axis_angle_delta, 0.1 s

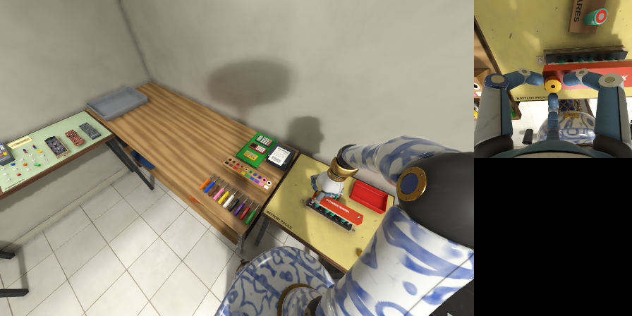R 451 98 891, 1 -1 -100, -55 -83 0, 34, tips 0 -25 133, 22 13 133, -22 12 133. Base. Camera 2 196 1505, 51 38 -77, 59 -81 0

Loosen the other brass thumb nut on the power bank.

position: 0.0 0.0 0.0; rotation: -0.01 0.01 1.00 0.5; gripper: 2.7; thumb: 0.0 0.6 0.0; index: -0.4 -0.3 0.0; middle: 0.4 -0.3 0.0
base: 0.0 0.0 0.0
